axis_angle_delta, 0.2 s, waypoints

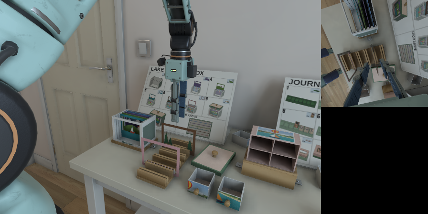R 578 21 155, 0 -1 -100, 100 -1 0, 40. Base. Camera -20 -228 400, 83 45 -33, 47 -88 1

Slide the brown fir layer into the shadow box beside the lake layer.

position: 0.1 0.1 -1.7; gripper: 3.4
base: 0.0 0.0 0.0
